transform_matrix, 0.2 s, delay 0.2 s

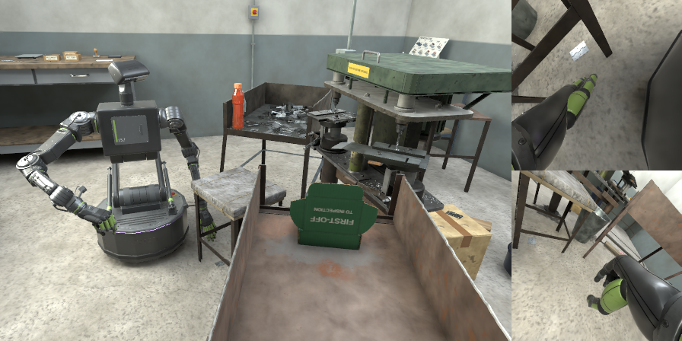R 561 -120 456, 7 20 -98, 34 92 21, 17, tips 14 24 124, 15 69 125, 6 44 74, -10 40 66, -21 39 60. L 101 327 77, -34 -13 -93, -87 -33 36, 27, tips 56 -104 73, 27 -142 98, 4 -151 104, -18 -140 101, -38 -118 91. Base. Camera 1812 61 1253, -86 30 -41, 32 95 2
right matrix: -0.936 0.344 0.073 0.561 0.352 0.915 0.196 -0.120 0.001 0.209 -0.978 0.456; gripper: 0.017; thumb: 0.014 0.024 0.124; index: 0.015 0.069 0.125; middle: 0.006 0.044 0.074; ring: -0.010 0.040 0.066; little: -0.021 0.039 0.060
left matrix: 0.351 -0.873 -0.340 0.101 -0.937 -0.327 -0.127 0.327 0.000 0.363 -0.932 0.077; gripper: 0.027; thumb: 0.056 -0.104 0.073; index: 0.027 -0.142 0.098; middle: 0.004 -0.151 0.104; ring: -0.018 -0.140 0.101; little: -0.038 -0.118 0.091
base: 0.000 0.000 0.000

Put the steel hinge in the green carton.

right matrix: -0.936 0.344 0.073 0.560 0.352 0.915 0.197 -0.120 0.001 0.210 -0.978 0.456; thumb: 0.015 0.024 0.124; middle: 0.006 0.044 0.073; little: -0.022 0.039 0.060
left matrix: 0.351 -0.886 -0.304 0.114 -0.936 -0.331 -0.116 0.330 0.002 0.325 -0.946 0.066; gripper: 0.029; thumb: 0.057 -0.103 0.075; index: 0.027 -0.143 0.097; middle: 0.004 -0.153 0.102; ring: -0.018 -0.145 0.098; little: -0.039 -0.123 0.085
